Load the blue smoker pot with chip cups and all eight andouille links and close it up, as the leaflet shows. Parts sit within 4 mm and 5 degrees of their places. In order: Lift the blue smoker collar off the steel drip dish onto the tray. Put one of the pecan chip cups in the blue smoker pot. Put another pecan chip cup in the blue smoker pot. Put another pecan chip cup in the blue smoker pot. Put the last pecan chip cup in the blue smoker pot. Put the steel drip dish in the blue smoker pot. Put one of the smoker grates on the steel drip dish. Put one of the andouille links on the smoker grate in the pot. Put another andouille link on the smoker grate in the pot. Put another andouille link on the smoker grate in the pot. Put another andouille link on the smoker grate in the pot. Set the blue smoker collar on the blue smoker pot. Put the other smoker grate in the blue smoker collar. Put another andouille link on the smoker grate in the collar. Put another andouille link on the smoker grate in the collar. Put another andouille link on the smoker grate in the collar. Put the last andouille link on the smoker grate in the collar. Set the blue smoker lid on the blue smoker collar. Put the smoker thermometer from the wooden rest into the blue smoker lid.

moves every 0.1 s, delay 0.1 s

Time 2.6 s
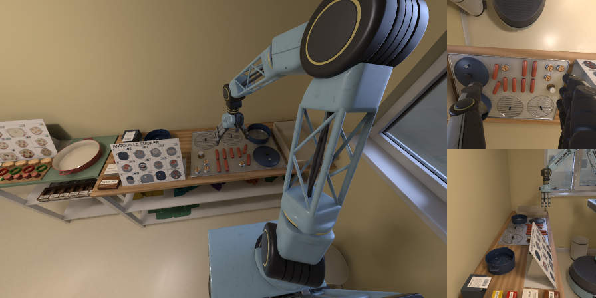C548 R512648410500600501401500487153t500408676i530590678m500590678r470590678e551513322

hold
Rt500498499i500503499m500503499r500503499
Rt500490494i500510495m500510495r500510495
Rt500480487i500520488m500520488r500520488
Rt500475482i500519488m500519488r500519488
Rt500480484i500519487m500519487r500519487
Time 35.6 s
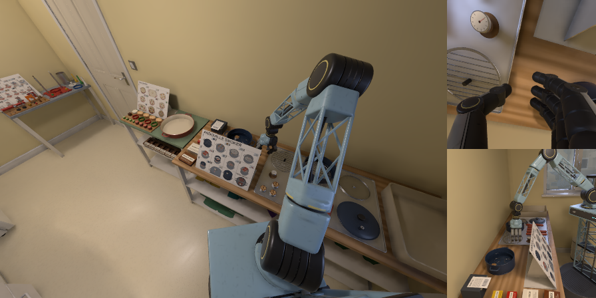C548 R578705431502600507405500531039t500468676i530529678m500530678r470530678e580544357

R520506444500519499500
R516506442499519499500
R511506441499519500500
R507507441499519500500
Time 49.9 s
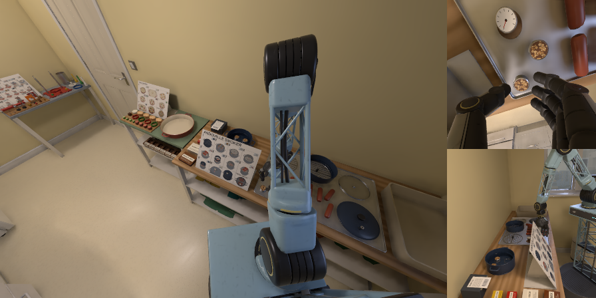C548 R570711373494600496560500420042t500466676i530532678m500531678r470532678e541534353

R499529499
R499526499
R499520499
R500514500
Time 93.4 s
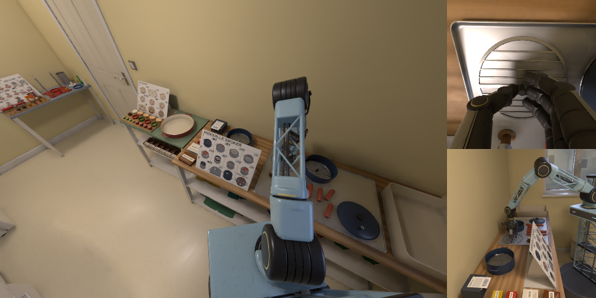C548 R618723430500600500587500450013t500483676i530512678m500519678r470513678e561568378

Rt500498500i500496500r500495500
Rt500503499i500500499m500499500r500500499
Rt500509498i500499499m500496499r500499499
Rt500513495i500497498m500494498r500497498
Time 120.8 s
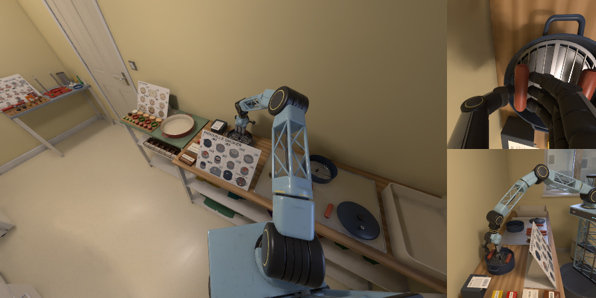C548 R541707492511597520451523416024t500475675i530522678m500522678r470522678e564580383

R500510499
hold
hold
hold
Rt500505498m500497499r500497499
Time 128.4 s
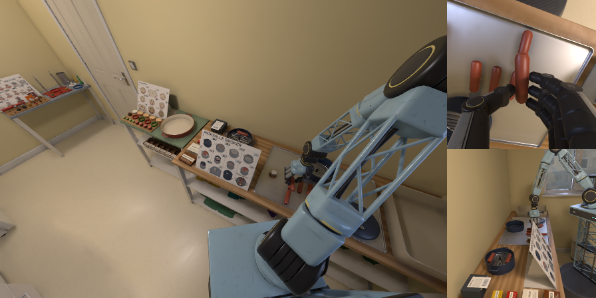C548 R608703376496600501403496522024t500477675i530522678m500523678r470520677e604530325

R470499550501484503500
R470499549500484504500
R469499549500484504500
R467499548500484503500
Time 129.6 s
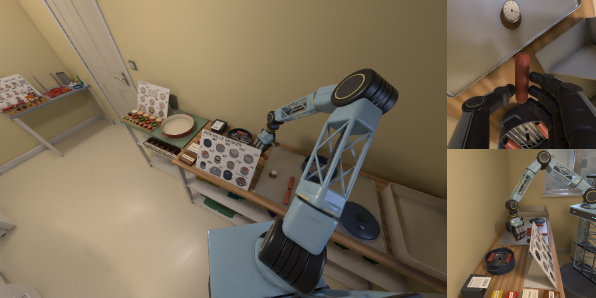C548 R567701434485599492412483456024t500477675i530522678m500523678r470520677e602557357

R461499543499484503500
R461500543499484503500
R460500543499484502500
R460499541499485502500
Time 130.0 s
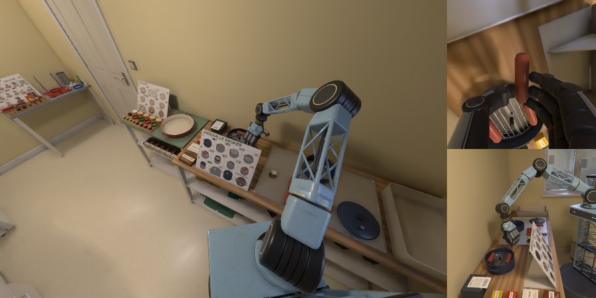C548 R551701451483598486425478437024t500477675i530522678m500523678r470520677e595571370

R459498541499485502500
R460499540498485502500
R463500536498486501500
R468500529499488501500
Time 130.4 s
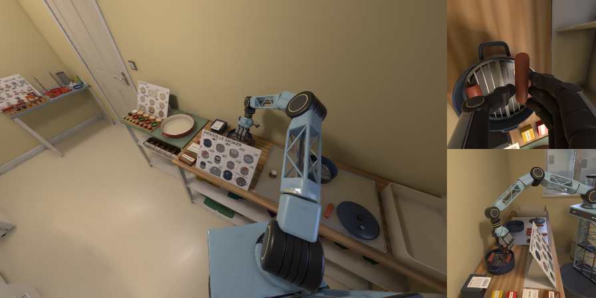C548 R535700468484597479441474423024t500477675i530522678m500523678r470520677e581587383

R478499519500492501500
R490500509
R498500502
hold
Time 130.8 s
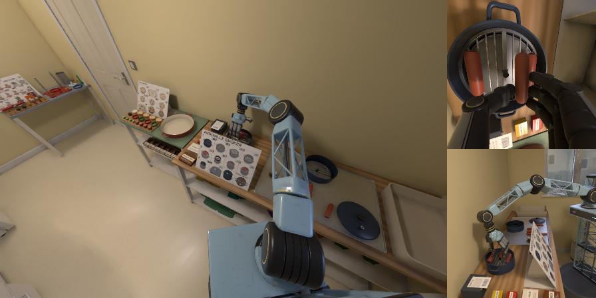C548 R526701476486596476452472417024t500477675i530522678m500523678r470520677e569598389

hold
R501513501
R501525501500502500500
R501528501
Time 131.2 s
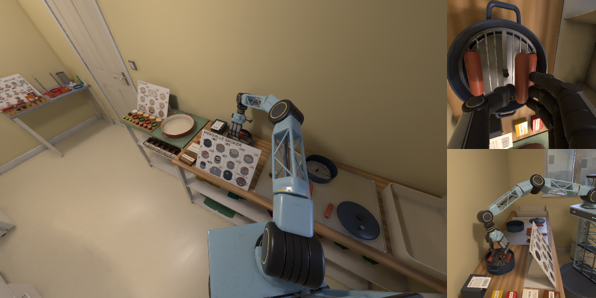C548 R526702477486596476451472417024t500477675i530522678m500523678r470520677e569598389

R501519501
R501510500
R500504500
hold
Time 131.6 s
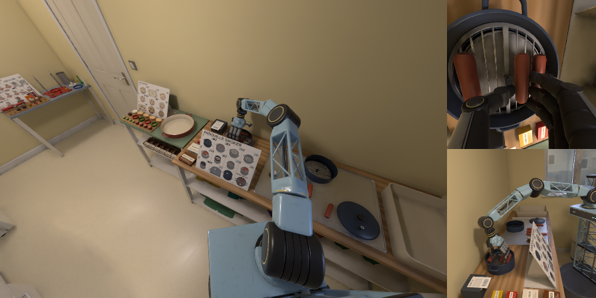C548 R526711477485596476450472418024t500477675i530522678m500523678r470520677e568604390

hold
hold
R501499500t500503499i500498499m500498499
R501498501t500499500i500499500m500499500r500499500
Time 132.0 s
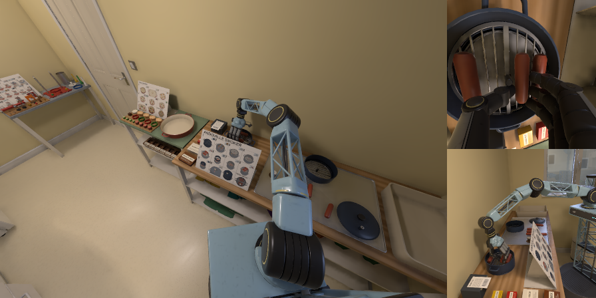C548 R526711477485596476450472418024t500477675i530522678m500523678r470520677e568604390

R501497501i500501500m500501500r500501500
R501495501i500501500
R502487502t500499500i500502500m500501500r500502500
R505480503500501499500i500502500m500502500r500502500
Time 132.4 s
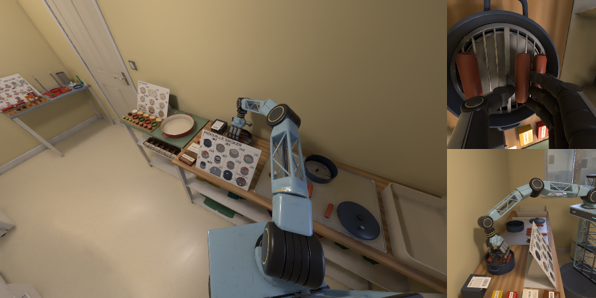C548 R526709477485596476450472418026t500475676i530523678m500524678r470521677e568603390

R510482497501503499500t500498500i500502500r500504500
R516489487501506499500t500498500m500501500
R527494475501510499500t500498500i500501500e538467482
R534495467502514499500
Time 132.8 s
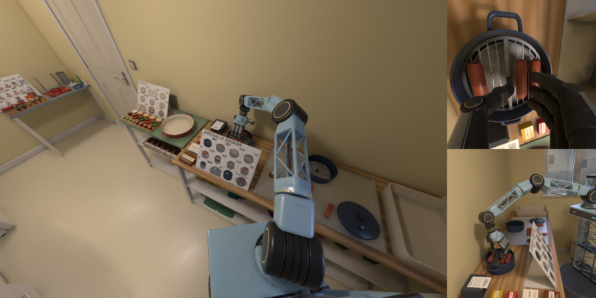C548 R531703475486597478445474421030t500473676i530525678m500526678r470525677e572596388

R539496460502516499500
R541496457502517498500
R542497456502518498500
R542497456502518498500
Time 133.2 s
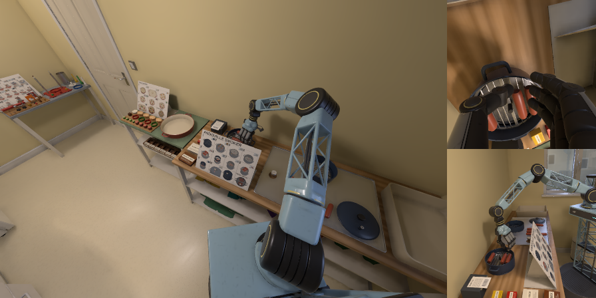C548 R547702459484598486427478435031t500472676i530525678m500526678r470525678e589579376

R541498455501518498500
R540499455501518497500
R538501454501518497500
R538503453500518497500
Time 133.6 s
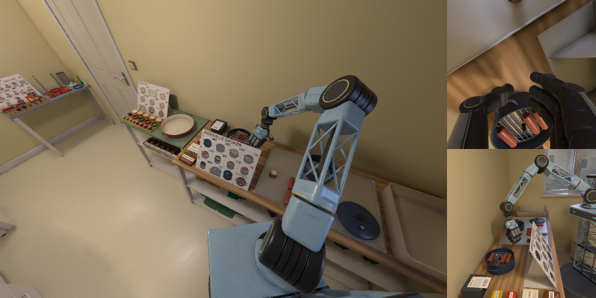C548 R564702441485599493412483455031t500472676i530525678m500526678r470525678e600562362

R537505453500517497500
R536506453500517497500
R534506451500518497500
R533505450500518496500
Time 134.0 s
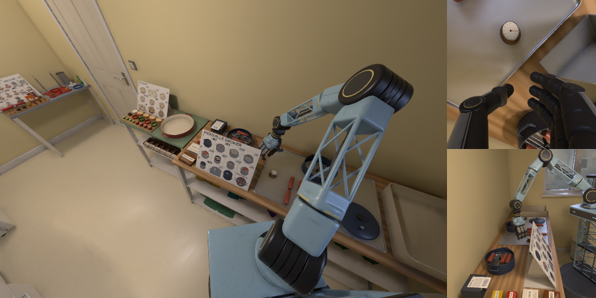C548 R579704422487599498403487478031t500472676i530525678m500526678r470525678e604550350

R531505449500518496500
R529506448499518496500
R528506447499518497500
R526506447499517497500
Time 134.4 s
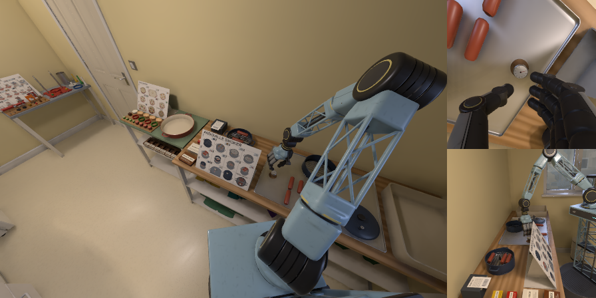C548 R592707401492600501400492504031t500472676i530525678m500526678r470525678e603541341

R523506446499517496500
R521506444499517496500
R518505444498517496500
R516505445498517497500
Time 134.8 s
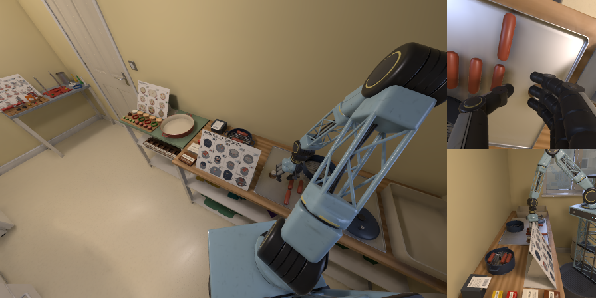C548 R601709379496600502404496528031t500472676i530525678m500526678r470525678e601534334

R512505453498514497500
R508504463499511498500
R504502479499506499500
hold
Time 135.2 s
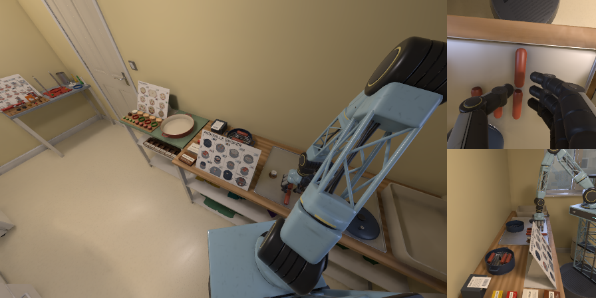C548 R606711361499600501411499546031t500472676i530525678m500526678r470525678e598531331

R501500500
hold
hold
R499511500t500496500i500504500m500504500r500504500
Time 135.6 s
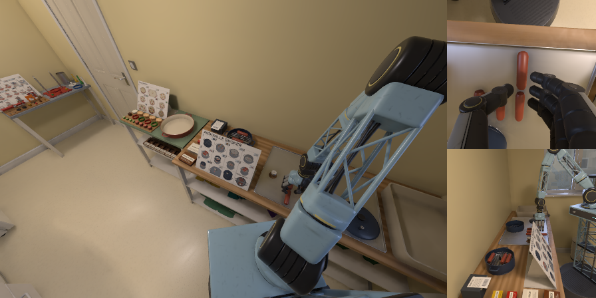C548 R606711360500600500411500546031t500472676i530525678m500526678r470525678e598530331

R498522500i500505500r500505500
R499527500t500496500
R500524500500499499500
R500519499m500501500
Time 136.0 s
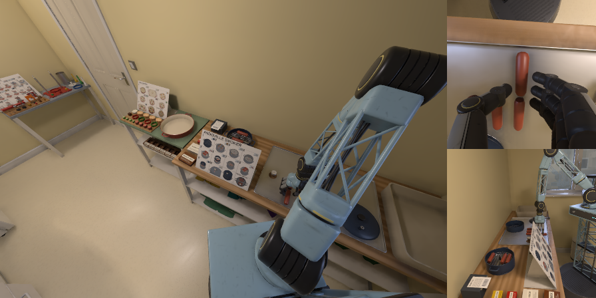C548 R606719360499600500411500546038t500468676i530530678m500529678r470530678e599536337

R499513500
R500507500
hold
hold
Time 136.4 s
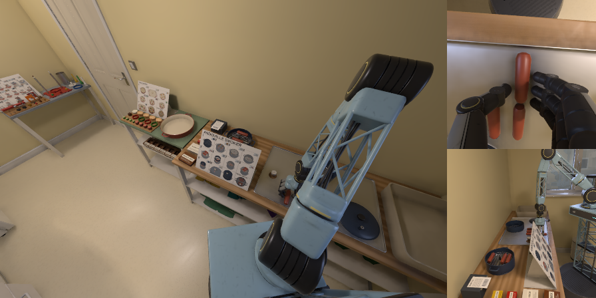C548 R606724360500600500411500545039t500468676i530530678m500530678r470530678e599541344

hold
Rt500503500i500497500m500496500r500498500
Rt500507500i500494500m500493500r500494500
Rt500510500i500491500m500495500r500491500
Rt500505500i500496500m500495500r500496500
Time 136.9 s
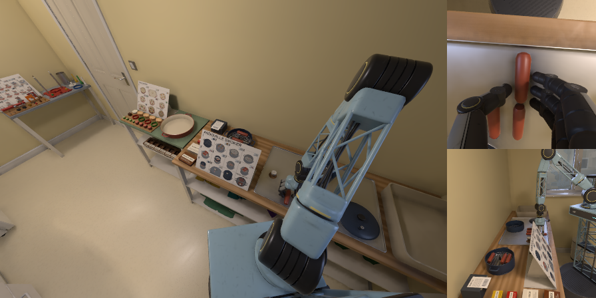C548 R606724360500600500411500545034t500470676i530528678m500527678r470528678e599541344

Rt500505500i500496500m500495500r500496500
Rt500501500i500499500m500499500r500501501
Rt500504499i500498500m500499499r500499500
Rt500507497i500497499m500497498r500498499
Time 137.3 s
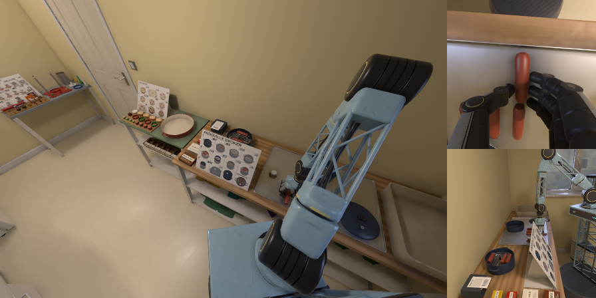C548 R606724360500600500411500545026t500475676i530523678m500524679r470523678e599541344

Rt500508497m500496498r500497499
Ri500496499
R500493500t500507498m500495499r500498500
R500482500i500496499
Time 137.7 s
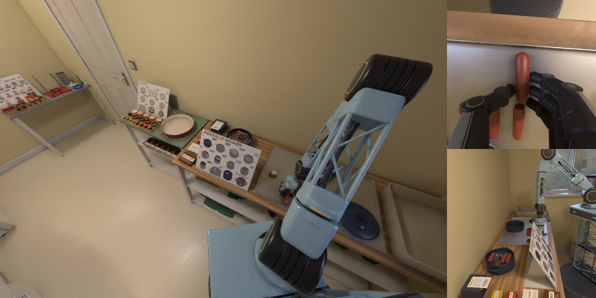C548 R606724360500600500411500545024t500477675i530523678m500524678r470521677e599541344

R499470501500501500500
R498462504500502501500
R496463515500505501500
R493469529500510501500
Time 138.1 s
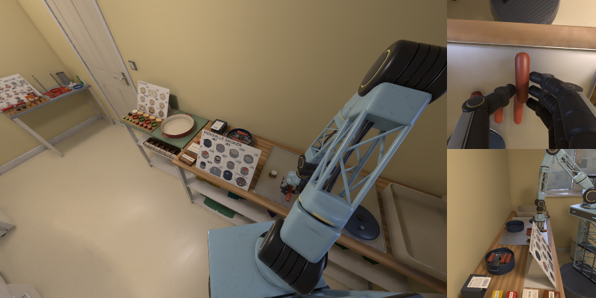C548 R605712361500600500412500547024t500477675i530523678m500524678r470521678e597532334

R488479544501514502500
R485487553501518502500
R484493556502520502500
R482496558502520502500
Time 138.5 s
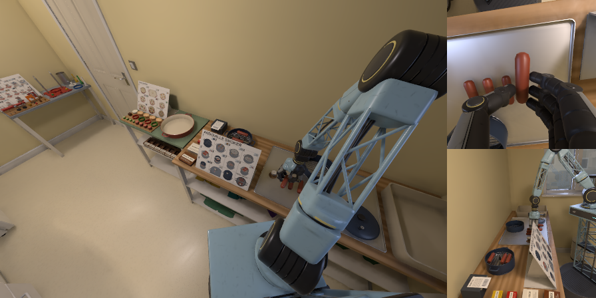C548 R600704379498600501424498565024t500477675i530523678m500524678r470521678e593528332

R481498558502520502500
R481499557502520502500
R481499557503520501500
R480498556503520501500
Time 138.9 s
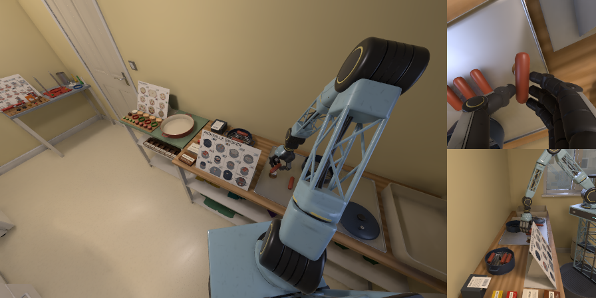C548 R592703403496600505445494584024t500477675i530523678m500524678r470521678e586533342

R478498555503520501500
R477499555503520501500
R475499555504520500500
R473498554504520500500
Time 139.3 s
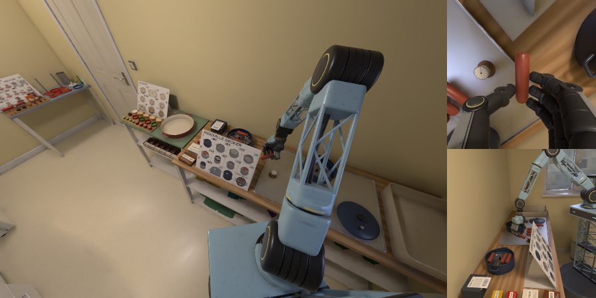C548 R583702426497600509471491595024t500477675i530523678m500524678r470521678e577538352

R471498553503520500500
R470498552503520500500
R468499551503520500500
R466498550504520499500
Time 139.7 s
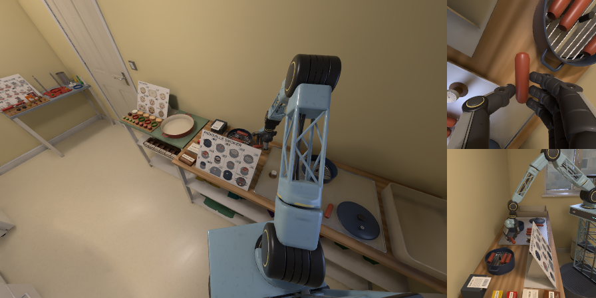C548 R573702444499599512496488599024t500477675i530523678m500524678r470521678e563545362

R464498548504520499500
R462499547503520499500
R460499544503519499500t500505499i500495499m500494499r500497499
R458499543503519498500
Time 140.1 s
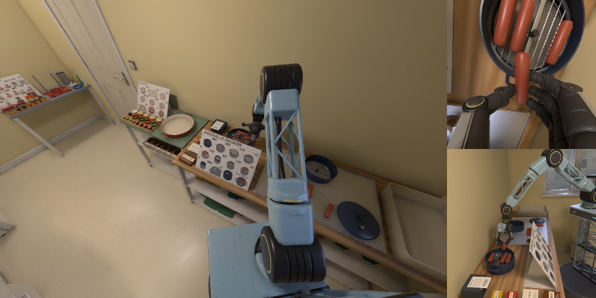C548 R557701467504599516528484595024t500477675i530523678m500524678r470521678e545554371

R460498537503517498500
R466499530503514498500
R478499520502510499500
R490499509
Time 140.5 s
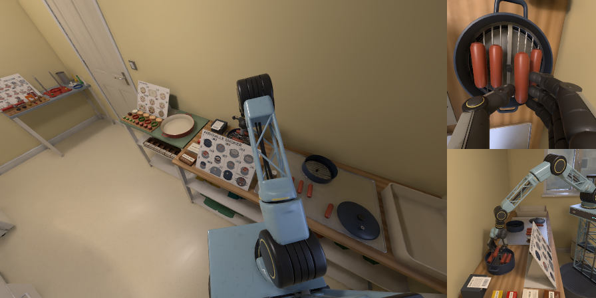C548 R542701481510598517548480586024t500476676i530522678m500523678r470520677e527564375

R498499502501501500500
hold
hold
R500513500500502500500
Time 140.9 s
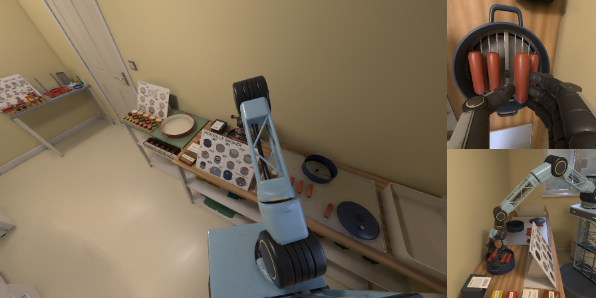C548 R540700482511598518550479584024t500476676i530522678m500523678r470520677e524566376

R501525499500503500500
R501529499
R501520500501501500500
R501509499
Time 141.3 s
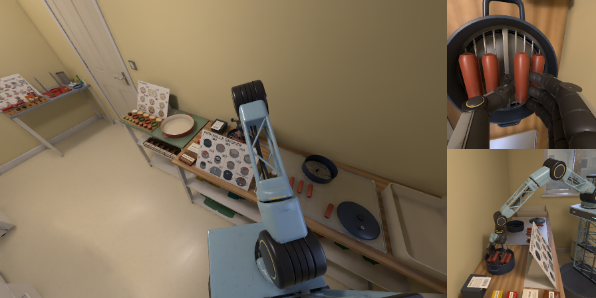C548 R541709482511598517552479583024t500476676i530522678m500523678r470520677e524571378

R500503499t500507498i500498499m500497499r500499500
hold
hold
hold
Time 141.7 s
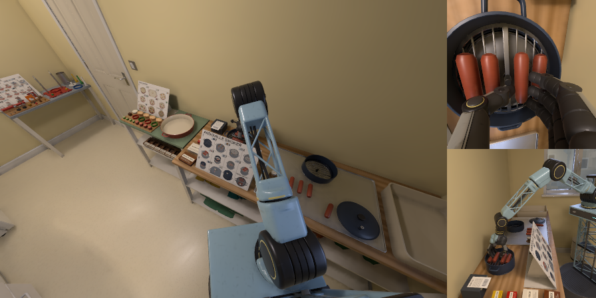C548 R540711482511598518552479583024t500476676i530521678m500522678r470520677e523572379

R500500500t500504499i500499500m500498500r500499500
R499499499t500499500i500499500m500499500r500499500
R499498499i500501500m500501500r500501500
R499495499t500499500
R499486498499500501500t500499500i500501500m500501500r500502500
R497476497498500501500i500502500m500501500r500502500
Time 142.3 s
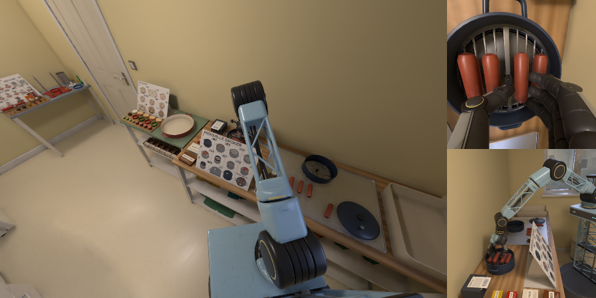C548 R540710481511598518552479583027t500474676i530522678m500524678r470521678e523571378

R496473498494500504500t500497500i500503500m500502500r500503500
R494475500490500506500r500503500
R496478502488500507500t500499499i500502500r500503500
R495481502489500507500
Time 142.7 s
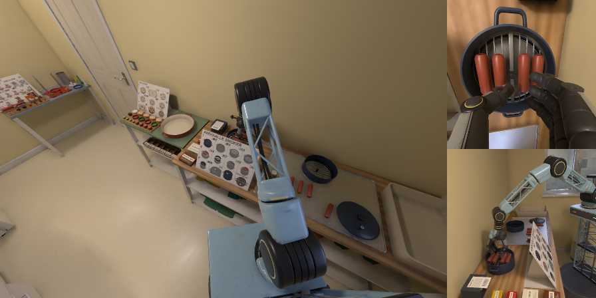C548 R539700481507599511553487584030t500472676i530525678m500525678r470524678e527568377

R497488501492500505500
hold
hold
R499500499
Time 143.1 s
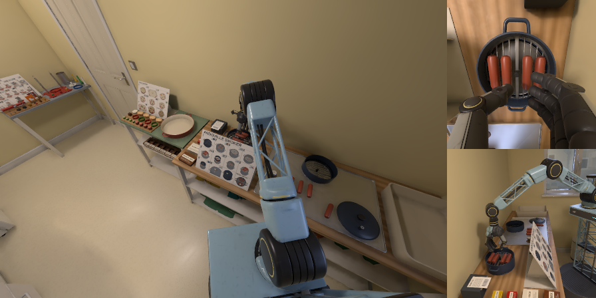C548 R537695481500600500553500585030t500472676i530525678m500526678r470525678e531571380

hold
R506500496t500496500i500504500m500504499r500504500
R518501490t500492500i500508500m500507499r500508500
R533501482t500489500i500510500m500510500r500510500
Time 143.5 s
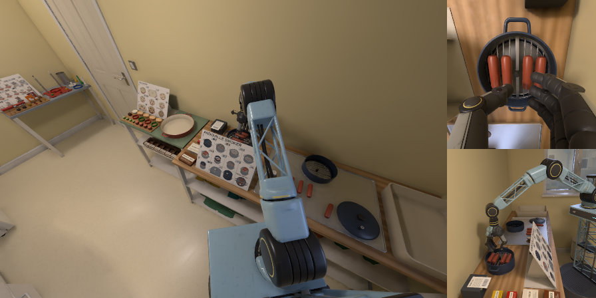C548 R538695480500600500553500585032t500472676i530526678m500526678r470526678e532570379

R543501476t500488500i500511500m500511500r500511500
R549501473t500488500i500511500m500512500r500511500
R550502472t500488500i500512500m500512500r500512500
R550502471t500488500i500512500m500512500r500512500
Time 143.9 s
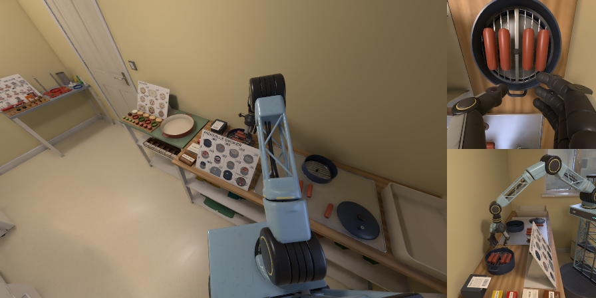C548 R553696472500600500553500585056t500459676i530539678m500539678r470539678e539563376

R550502471t500488500i500512500m500512500r500512500
R550502471t500488500i500512500m500512500r500512500
R550501472t500487500i500512500m500512500r500512500
R550502472t500487500i500512500m500511500r500512500
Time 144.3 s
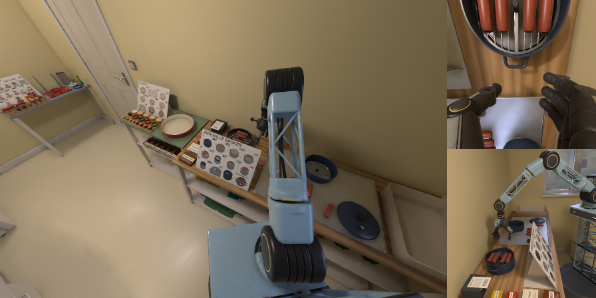C548 R574697460500600500553500585084t500446676i530553678m500553678r470553678e550556372

R550502472t500487500i500511500m500511500r500511500
R550502472t500487500i500511500m500511500r500511500
R550502472t500486500i500511500m500512500r500511500
R551502472t500489500i500511500m500512500r500512500
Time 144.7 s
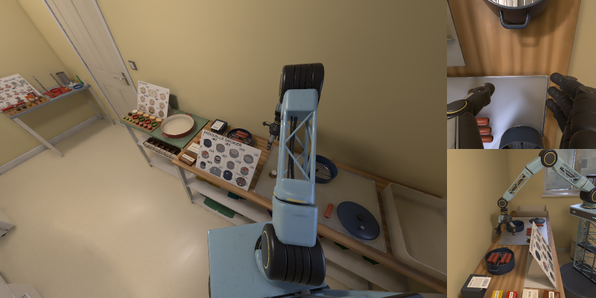C548 R594698449500600500553500585113t500431676i530567678m500567678r470567678e562552368

R551502471t500488500i500511500m500511500r500512500
R550502471i500509500m500509500r500509500e527497490
R550502472t500492500e527498490
R550502472t500496500e528499490
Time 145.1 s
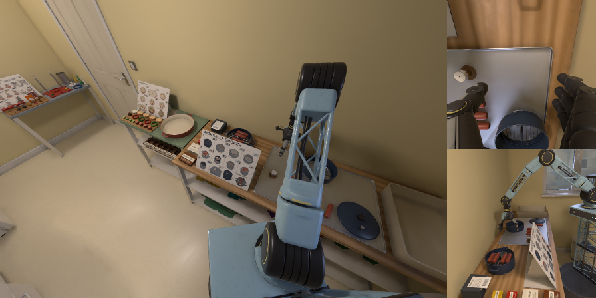C548 R615698437500600500553500585141t500418676i530581678m500581678r470582678e573550364

R551501472t500499500e529499490
R550502471e529500489
R549502472e530502489
R550503472e530503488
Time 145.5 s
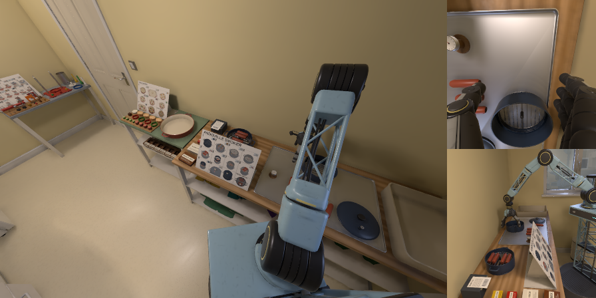C548 R633699427500600500553500585146t500414676i530583678m500584678r470583678e585550360

R550502472e530504488
R550502472e529505488
R549502472e529506488
R544502475e526506489
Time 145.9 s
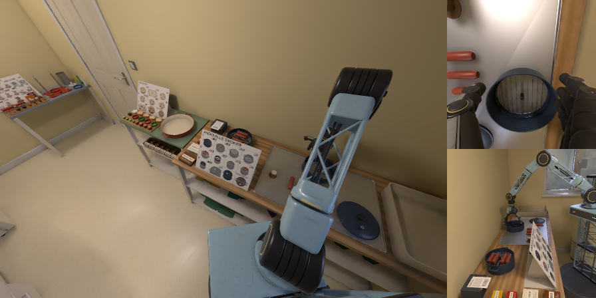C548 R656700415500600500553500585146t500415676i530583678m500584678r470583678e598551355

R537501479e522505490
R524500486501500500500e514504494
R511500493e506502497
hold
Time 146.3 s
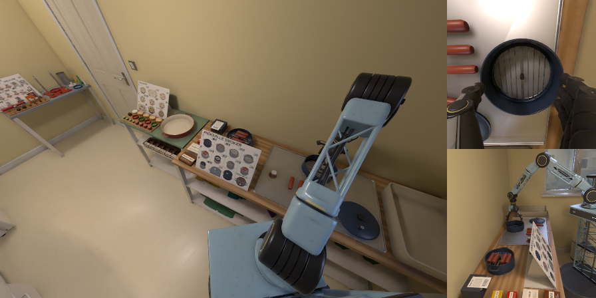C548 R671701406500600500553500585146t500415676i530583678m500584678r470583678e607553351

hold
hold
R500514500
R500528500
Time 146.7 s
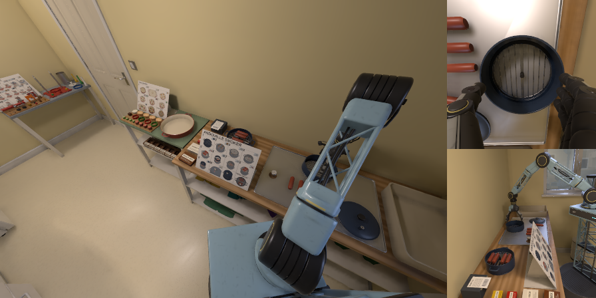C548 R672701406500600500553500585146t500415676i530583678m500584678r470583678e607553351

R499537499
R500534500
R499526499500500500500
R499518500
